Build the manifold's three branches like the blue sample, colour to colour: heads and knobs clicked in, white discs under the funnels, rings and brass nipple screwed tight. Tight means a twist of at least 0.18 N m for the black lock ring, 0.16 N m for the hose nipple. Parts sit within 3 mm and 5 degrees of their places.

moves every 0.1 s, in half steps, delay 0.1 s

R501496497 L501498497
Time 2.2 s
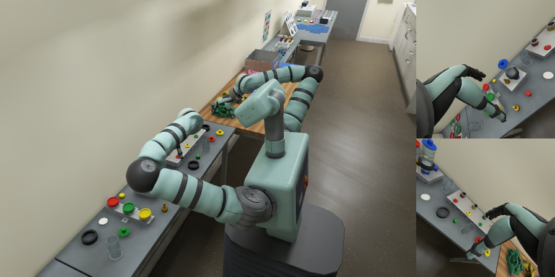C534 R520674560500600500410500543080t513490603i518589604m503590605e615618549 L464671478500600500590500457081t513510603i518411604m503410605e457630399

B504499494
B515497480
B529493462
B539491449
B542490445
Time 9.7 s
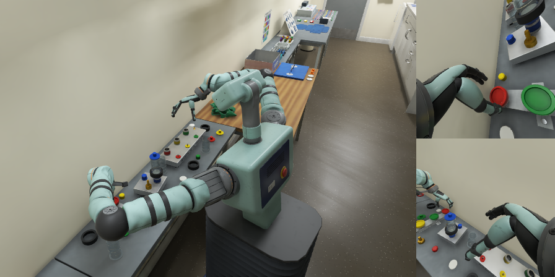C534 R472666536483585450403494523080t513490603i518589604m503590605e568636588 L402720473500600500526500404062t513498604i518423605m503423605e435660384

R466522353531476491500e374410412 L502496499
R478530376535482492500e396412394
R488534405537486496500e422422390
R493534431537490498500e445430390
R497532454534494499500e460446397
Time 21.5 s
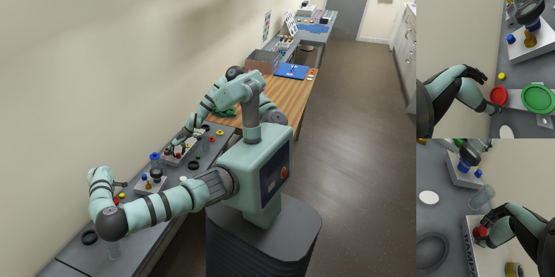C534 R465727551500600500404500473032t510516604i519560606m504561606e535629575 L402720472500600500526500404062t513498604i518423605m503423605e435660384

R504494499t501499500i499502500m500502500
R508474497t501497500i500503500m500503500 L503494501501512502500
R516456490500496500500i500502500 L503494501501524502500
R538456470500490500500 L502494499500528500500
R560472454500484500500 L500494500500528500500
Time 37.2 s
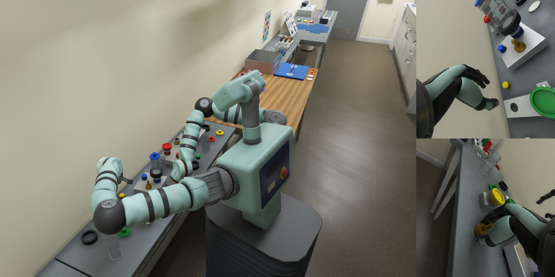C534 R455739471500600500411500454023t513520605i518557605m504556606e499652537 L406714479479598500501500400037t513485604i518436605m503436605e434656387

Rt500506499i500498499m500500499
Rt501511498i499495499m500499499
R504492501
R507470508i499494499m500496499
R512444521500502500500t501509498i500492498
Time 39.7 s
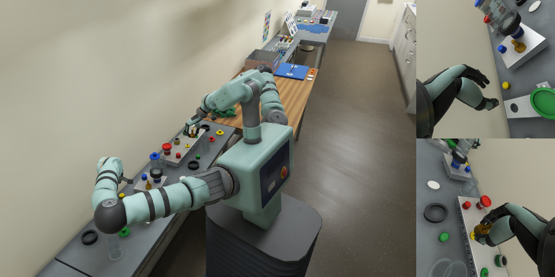C534 R483710574500600500402500480021t513522604i518556605m503555606e569631586 L406713479479598500501500400037t513485604i518436605m503436605e434656387

R508514607502508499500
R503516607501508502500
R501518608501508502500
R501520606503508501500
R499520596503508501500
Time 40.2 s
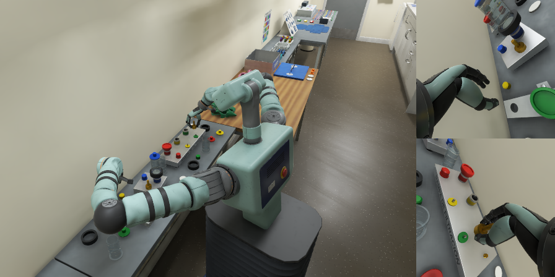C534 R484715604500600499401500487021t512522604i518556605m503555606e573643590 L406713479479598500501500400037t513485604i518436605m503436605e434656387

R498520581502506499500
R499524553502504499500e477544506
R500524525e485538505
R501512508e492524503
R500500500e494508500
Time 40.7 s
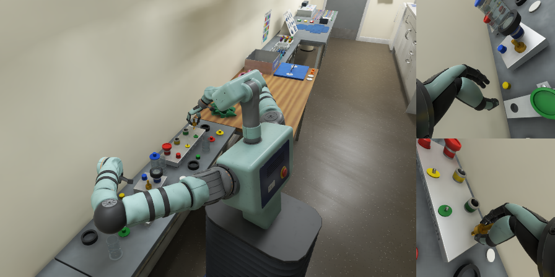C534 R484722621500600500400500490021t512522604i518556605m503555606e568654592 L406714479479598500501500400037t513485604i518436605m503436605e434656387

hold
hold
hold
hold
R499496496
hold
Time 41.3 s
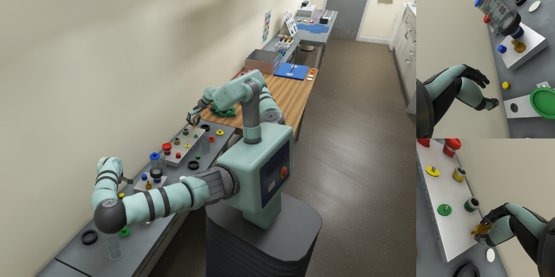C534 R484722621500600500400500491021t512522604i518556605m503555606e568655592 L406713479479598500501500400037t513485604i518436605m503436605e434656387

Rt501510498m500495498
hold
hold
hold
hold
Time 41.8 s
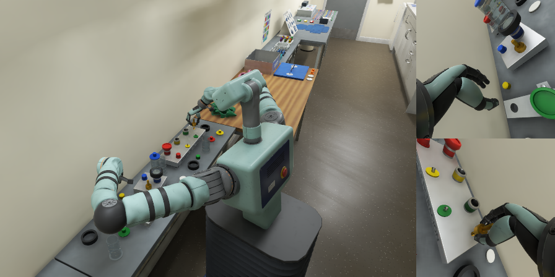C534 R483722620500600500400500491021t513522604i518556605m503555605e568655592 L406713479479598500501500400037t513485604i518436605m503436605e434656387

hold
R502508499
R504520499
R504524499
R502520499501502502500
R501510497501514502500
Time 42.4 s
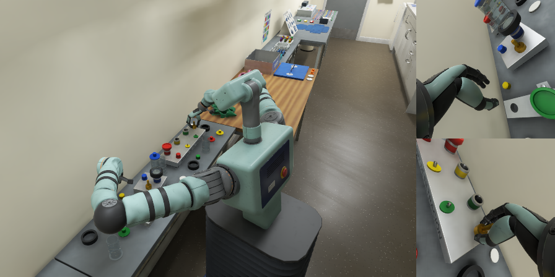C534 R484727620500600500400500491021t513522604i518556605m503555605e567657592 L406713479479598500501500400037t513485604i518436605m503436605e434656387

R501500497500528500500
R502500499499534498500
R502500499500536500500
R502500499500536500500
R502500499500534500500
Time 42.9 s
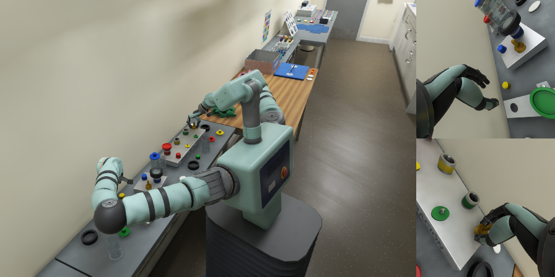C534 R484727620500600500402500518020t512522605i518555605m503555605e567652592 L406713479479598500501500400037t513485604i518436605m503436605e434656387

R502500499500534500500
R502500499500532500500t501508498i499496499m501497499
R502500499500520500500t501503500i500499500m500499500
R502498499t500499500i500501500m500501500e493498498
R504498499t500499500m500501500e501506502
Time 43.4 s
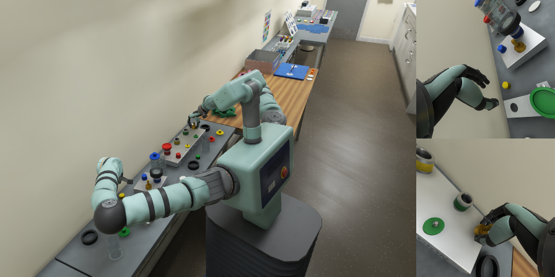C534 R483727620500600500409500541022t512521605i518556605m503555605e562642589 L406714479479598500501500400037t513485604i518436605m503436605e434656387

Rt500499500i500502500m500502500e498504501
Rt500498500i500503500m500503500
Rt500495500i500506500m500507500
Rt501496500
hold
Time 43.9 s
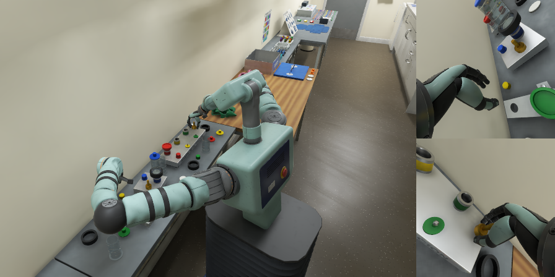C534 R484728620500600500409500541031t512517605i518561605m503560605e562642590 L406713479479598500501500400037t513485604i518436605m503436605e434656387

hold
hold
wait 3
R493496523
R487496541
R495498510
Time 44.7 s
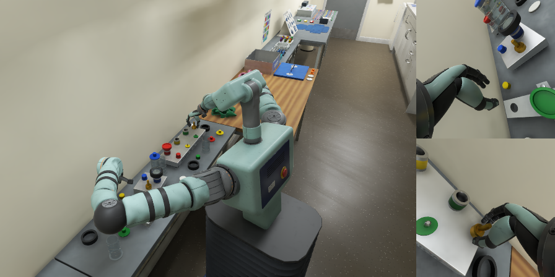C534 R483727624500600500409500541036t512514605i518563605m503563605e562644590 L406713479479598500501500400037t513485604i518436605m503436605e434656387

R502498470t500502500e501484496
R486494458e490488495
R472494461t502503499e475498496
R504498456e506494500
R542498456t502506499e545490501
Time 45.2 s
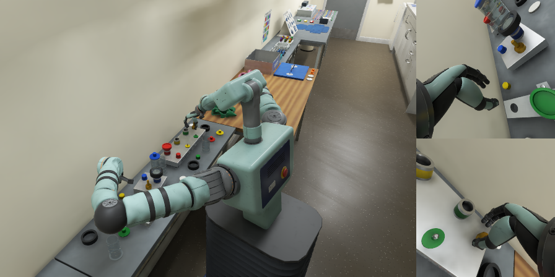C534 R479727617500600500409500541036t512514605i518563605m503563605e560644590 L407713479479598500501500400037t513485604i518436605m503436605e434656387

R539496495t501501500e533498503
R519496538e505510502 L504494499500500500500
R528500552e512518504 L502498499
R537500544500502500500t500499500m499496499
R498498537i499496500
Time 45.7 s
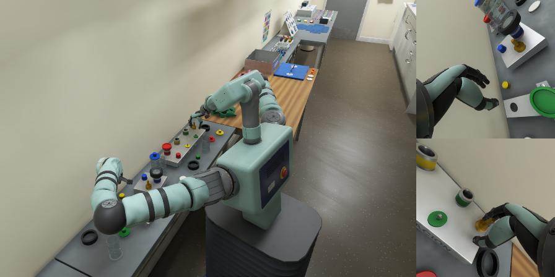C534 R487727622500600500409500541037t513516604i519568606m503564605e567644590 L406714479479598500501500400037t513485604i518436605m503436605e434656387

R453498525i498494500
R461498492i499498500
R489498463
R484494459i500501500
R472494463
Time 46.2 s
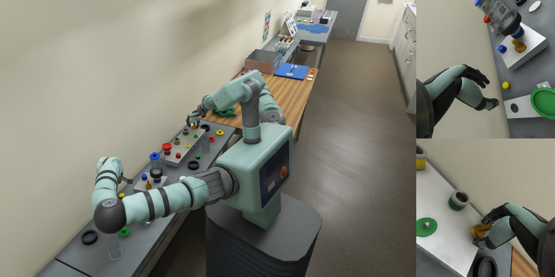C534 R482728622500600500409500542036t511513604i517562605m503563605e563646591 L406714479479598500501500400037t513485604i518436605m503436605e434656387

R505498458t501504500
R542498456e538484500
R538496493e533498503
R519496538t500500501e508516504
R528500552t500499500m500498500e510518505
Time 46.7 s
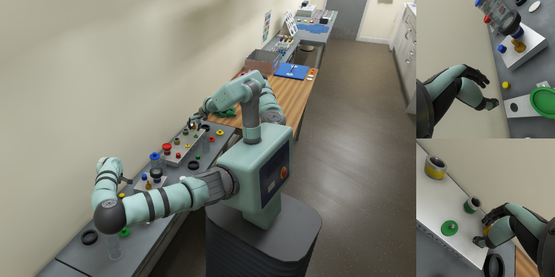C534 R485727616499600500409499542036t513516604i517563605m504566605e566643590 L406713479479598500501500400037t513485604i518436605m503436605e434656387

R537500546
R499498539i500496500
R453498525i500494499
R459498493i500498500
R488498464
